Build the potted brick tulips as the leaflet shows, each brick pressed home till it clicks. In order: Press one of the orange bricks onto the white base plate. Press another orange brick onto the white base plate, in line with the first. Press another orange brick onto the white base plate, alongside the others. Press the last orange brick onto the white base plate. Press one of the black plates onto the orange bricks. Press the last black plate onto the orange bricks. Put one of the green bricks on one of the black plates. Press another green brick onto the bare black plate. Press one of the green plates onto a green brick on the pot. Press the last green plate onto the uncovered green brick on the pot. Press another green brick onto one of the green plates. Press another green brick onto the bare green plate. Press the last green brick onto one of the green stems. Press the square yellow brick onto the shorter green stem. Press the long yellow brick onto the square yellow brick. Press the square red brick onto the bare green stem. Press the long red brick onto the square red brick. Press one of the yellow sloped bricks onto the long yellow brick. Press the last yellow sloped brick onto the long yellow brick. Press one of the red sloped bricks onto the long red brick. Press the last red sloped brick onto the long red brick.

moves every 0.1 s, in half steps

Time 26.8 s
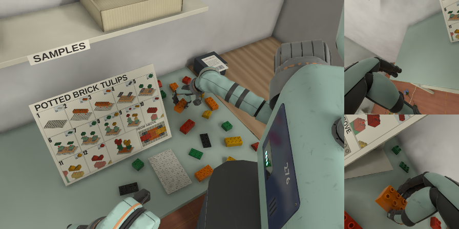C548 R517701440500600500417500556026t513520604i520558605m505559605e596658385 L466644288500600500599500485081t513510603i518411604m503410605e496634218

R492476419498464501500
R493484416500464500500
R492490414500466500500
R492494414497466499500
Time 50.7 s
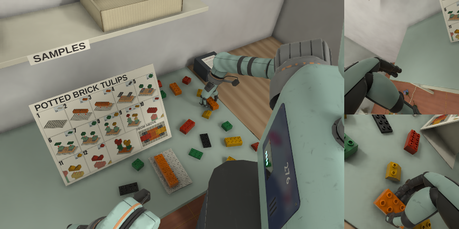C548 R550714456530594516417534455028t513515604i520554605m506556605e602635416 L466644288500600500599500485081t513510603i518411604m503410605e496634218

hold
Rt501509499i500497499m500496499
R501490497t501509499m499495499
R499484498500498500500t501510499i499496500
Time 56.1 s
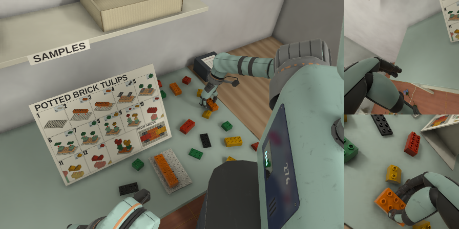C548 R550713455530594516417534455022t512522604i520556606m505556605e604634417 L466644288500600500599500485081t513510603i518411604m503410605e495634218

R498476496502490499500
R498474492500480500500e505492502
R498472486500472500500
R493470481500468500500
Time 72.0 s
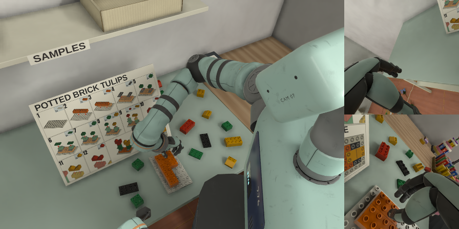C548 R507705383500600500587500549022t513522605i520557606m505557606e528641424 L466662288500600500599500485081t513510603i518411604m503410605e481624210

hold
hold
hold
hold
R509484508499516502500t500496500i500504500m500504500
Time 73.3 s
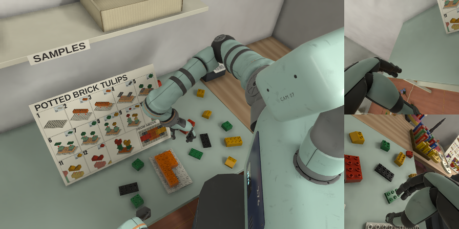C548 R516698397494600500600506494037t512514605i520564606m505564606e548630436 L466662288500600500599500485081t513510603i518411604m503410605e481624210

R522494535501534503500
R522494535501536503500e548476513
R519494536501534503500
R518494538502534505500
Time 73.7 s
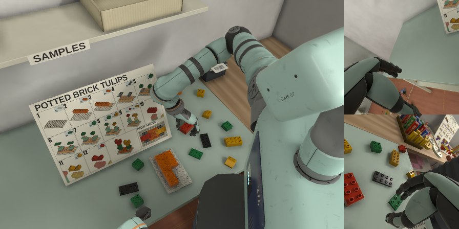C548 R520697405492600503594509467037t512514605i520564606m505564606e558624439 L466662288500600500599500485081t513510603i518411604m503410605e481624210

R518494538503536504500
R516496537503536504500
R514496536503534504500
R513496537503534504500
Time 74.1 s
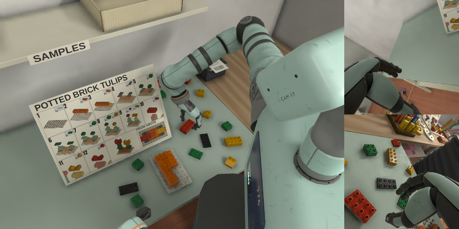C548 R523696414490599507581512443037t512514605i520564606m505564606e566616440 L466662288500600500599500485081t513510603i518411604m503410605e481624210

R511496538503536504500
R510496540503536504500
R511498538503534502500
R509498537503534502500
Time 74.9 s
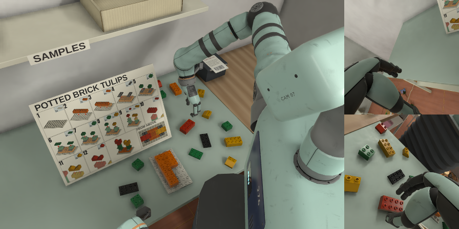C548 R526697432493598516539517409037t512514605i520564606m505564606e572604440 L466662288500600500599500485081t513510603i518411604m503410605e481624210

R501498539505534503500
R499500538506534501500
R497500537504536500500
R497500537503536502500
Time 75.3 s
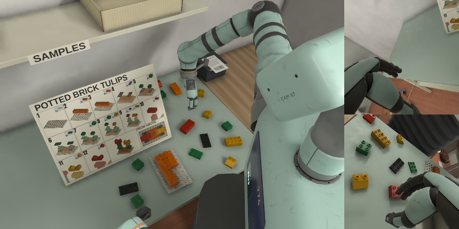C548 R525698442497598520512520403037t512514605i520564606m505564606e573603440 L466662288500600500599500485081t513510603i518411604m503410605e481624210

R496500539504534500500
R495500538504534500500
R493500537504536500500
R491502536504536500500
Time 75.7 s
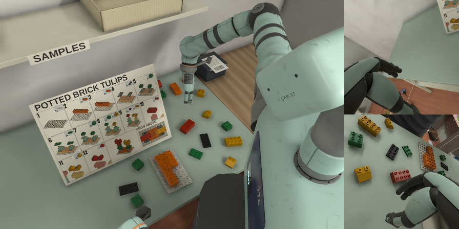C548 R524698451504597523486523404037t512514605i520564606m505564606e574604440 L466662288500600500599500485081t513510603i518411604m503410605e481624210

R489502535504534500500
R488502537505534498500
R487502536505534498500
R487502536505536498500
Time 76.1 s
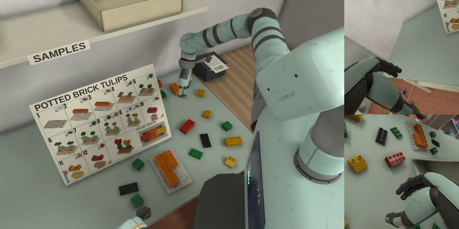C548 R521700460511596524461526412037t512514605i520564606m505564606e573608440 L466662288500600500599500485081t513510603i518411604m503410605e481624210

R484502537504536500500
R482502536504534500500
R483502534504534497500
R483504534504536497500
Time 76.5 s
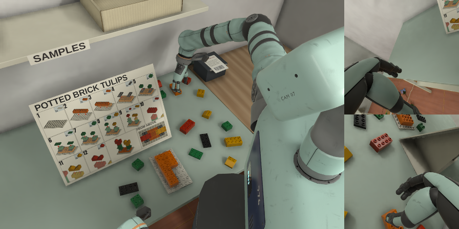C548 R517701468519596522439529427037t512514605i520564606m505564606e571613440 L466662288500600500599500485081t513510603i518411604m503410605e481624210

R481506533504536497500
R479506534504534497500
R478508531504534497500
R479510529504534497500
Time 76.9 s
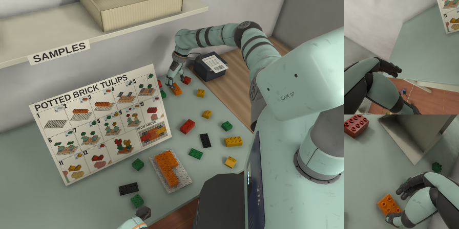C548 R513703475526595518423531444037t512514605i520564606m505564606e565620440 L466662288500600500599500485081t513510603i518411604m503410605e481624210

R481512526505532496500
R488508514504520497500
hold
hold
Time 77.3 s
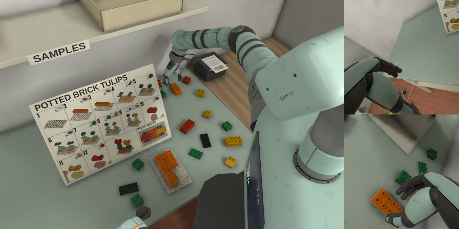C548 R510706479530594515416534457037t512514605i520564606m505564606e561623439 L466662288500600500599500485081t513510603i518411604m503410605e481624210

hold
hold
R503508495
R504520493502500501500
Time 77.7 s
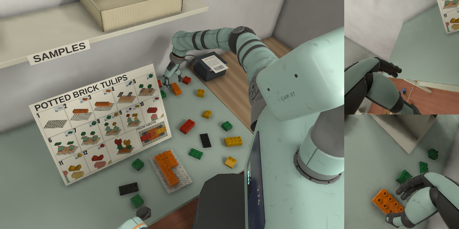C548 R510708478530594515416534457037t512514605i520564606m505564606e561624439 L466662288500600500599500485081t513510603i518411604m503410605e481624210

R503526495
R502526497t500504500i500496500m500496500
R501520498t500507500i500494500m500494500
R501512498i500494500
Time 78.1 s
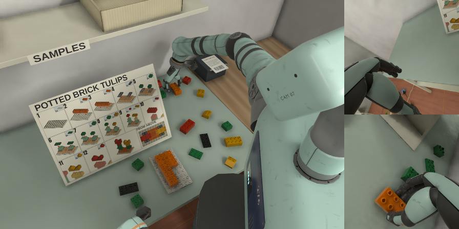C548 R510713478530594516416534457029t513518605i520560606m505560606e560629438 L466662288500600500599500485081t513510603i518411604m503410605e481624210

R502504497t500505500i500494500m500494500
Rt500500499i500494500m500494500
Rt501501500i500498500m500499500
R503498499t501508498i499496498m500497498
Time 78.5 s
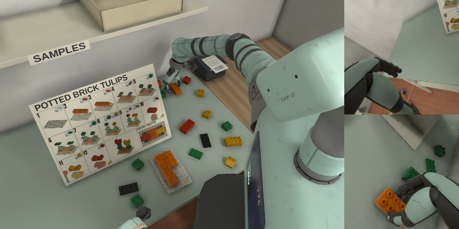C548 R510714478530594516416534457027t512517605i520557606m505557606e560629438 L466662288500600500599500485081t513510603i518411604m503410605e481624210

Rm500497498
R503496499t501510499i499496499
Rt501509499m500496499
R503496499t501510499i500495500
Rt501511498i499494499m500495499
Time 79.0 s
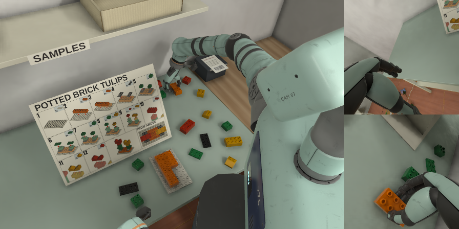C548 R510713478530594516416534457024t512519605i520556605m505556605e560629438 L466662288500600500599500485081t513510603i518411604m503410605e481624210

Rt501512497i499493498m500494498
Rt501513497i499492498m500492498
Rt501514497i499492498
Rt501515496i499491497m499492497
Rt502516496m499492497
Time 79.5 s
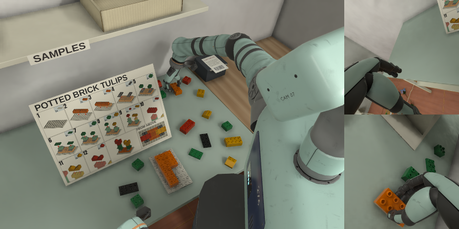C548 R510713478530594516416534457023t512520605i520555606m506556606e560629438 L466662288500600500599500485081t513510603i518411604m503410605e481624210

R501496498t502517495i499491497m499491496
R501490498
R504482497500498500500
R506474494500490500500
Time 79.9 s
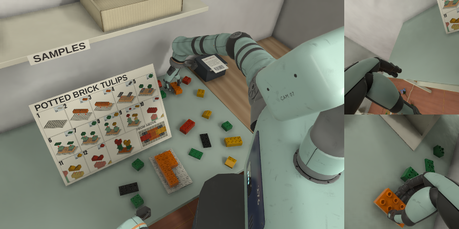C548 R511712478530594516417534457022t512520604i520555605m505555605e561628438 L466662288500600500599500485081t513510603i518411604m503410605e481624210

R509468489500482500500t502519495
R516466479502474501500
R525470468500466500500e528458507
R526474462498464499500e522458506
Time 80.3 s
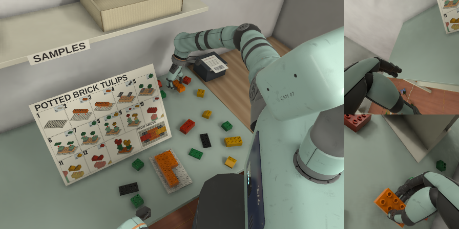C548 R514706474526594522427534441022t512520604i520555605m505555605e566620440 L466662288500600500599500485081t513510603i518411604m503410605e481624210

R527478460498464499500
R525482459499464502500
R526484457499464502500
R525484455498464499500
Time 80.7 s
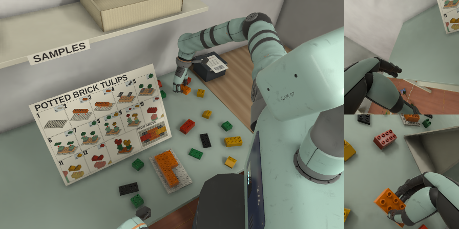C548 R519702466519594529446534423022t512520604i520555605m505555605e571611440 L466662288500600500599500485081t513510603i518411604m503410605e481624210

R525486456498464499500
R523488455500464500500
R521488454500464500500
R521488454498464499500
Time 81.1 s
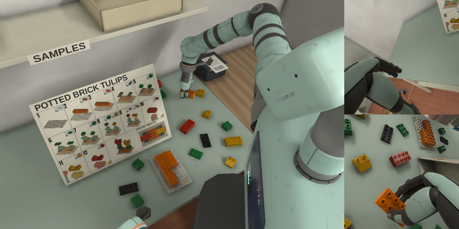C548 R523701457511594532466534412022t512520604i520555605m505555605e573604440 L466662288500600500599500485081t513510603i518411604m503410605e481624210

R519490453498466499500
R519492453500466500500
R518492453500464500500
R516492452498464499500
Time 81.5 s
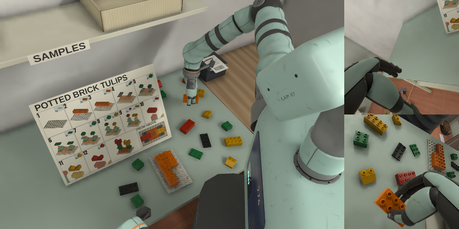C548 R527699446501594534495534406022t512520604i520555605m505555605e573597439 L466662288500600500599500485081t513510603i518411604m503410605e481624210

R515492453498464499500
R513494452500464500500
R511494451500464500500
R511494451500464500500
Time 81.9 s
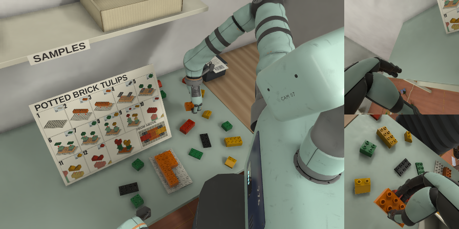C548 R529698435492594533522534409022t512520604i520555605m505555605e572594439 L466662288500600500599500485081t513510603i518411604m503410605e481624210

R510494453500466500500
R509494452501466498500
R506496453501464498500
R504498452498464499500
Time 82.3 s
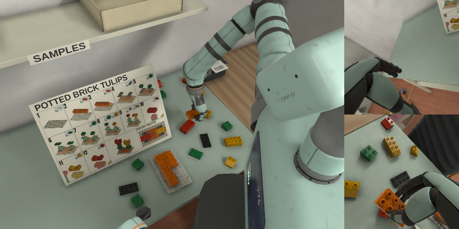C548 R531698426484594531543535417022t512520604i520555605m505555605e572595439 L466662288500600500599500485081t513510603i518411604m503410605e481624210

R502498451498464499500
R502496451500464500500
R502496451500466500500
R500498452500466500500
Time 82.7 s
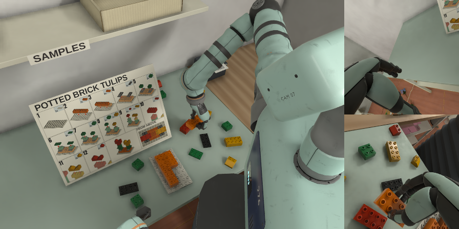C548 R531698415477594525565534432022t512520604i520555605m505555605e573601440 L466662288500600500599500485081t513510603i518411604m503410605e481624210

R497498452500464500500
R497498452500464500500
R497500452500466500500
R494500453500466500500
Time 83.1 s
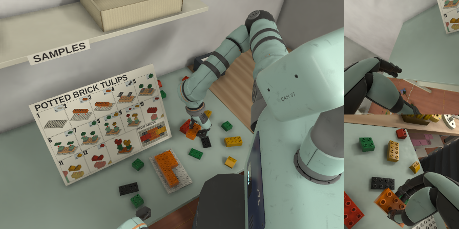C548 R529698404470594517582534455022t512520604i520555605m505555605e571612440 L466662288500600500599500485081t513510603i518411604m503410605e481624210

R492500452498464499500
R492500454500464500500
R489500455500464500500
R489500455500464500500
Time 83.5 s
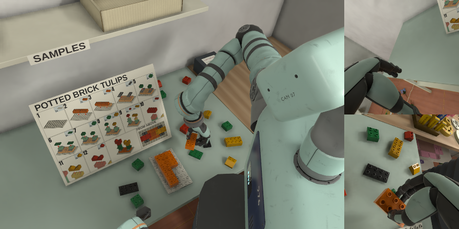C548 R527699393467594508592534480022t512520604i520555605m505555605e566624439 L466662288500600500599500485081t513510603i518411604m503410605e481624210

R489502455500466500500
R486502455500466500500
R483502456500464500500
R483502456500464500500
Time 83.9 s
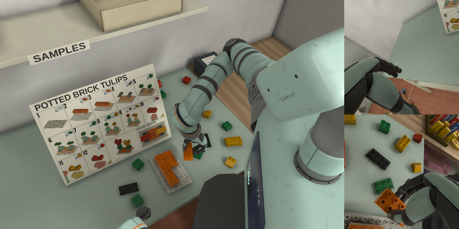C548 R523700383466594499594534506022t512520604i520555605m505555605e557634436 L466662288500600500599500485081t513510603i518411604m503410605e481624210

R482504458500464500500
R480506459500464500500
R479508460500466500500
R479512463500466500500
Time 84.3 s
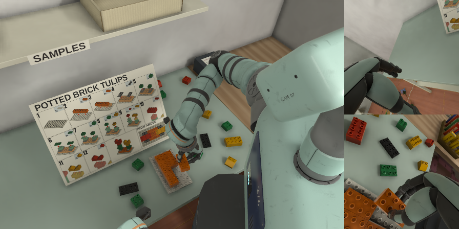C548 R518702374468594489589534531022t512520604i520555605m505555605e546642430 L466662288500600500599500485081t513510603i518411604m503410605e481624210

R482514467500466500500
R488508480500480500500
R497500494499494502500
hold
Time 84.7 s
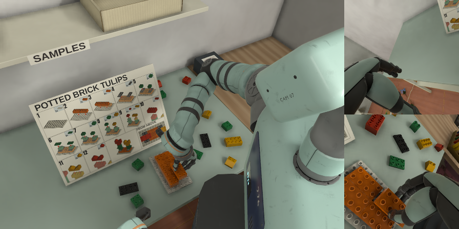C548 R515704369470594484582534545022t512520604i520555605m505555605e541646427 L466662288500600500599500485081t513510603i518411604m503410605e481624210

hold
R509506500497502505500
R512514502493502508500e543518501
R510518503e537520500
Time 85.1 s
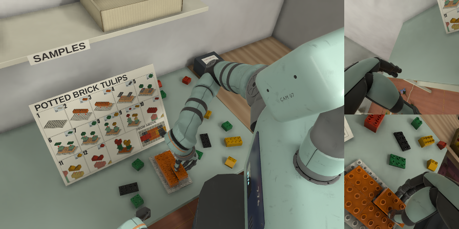C548 R517706369467593482582538544022t512520604i520555605m505555605e546648427 L466662288500600500599500485081t513510603i518411604m503410605e481624210

R504518500
R497514501
R493510501
R496508500
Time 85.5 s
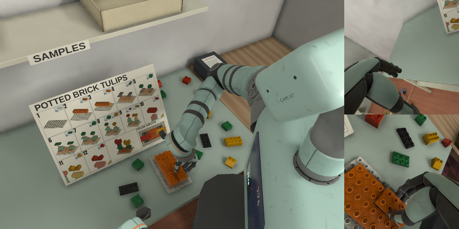C548 R516710370466592482581538544022t512520604i520555605m505555605e548651426 L466662288500600500599500485081t513510603i518411604m503410605e481624210

R500508500
hold
hold
hold
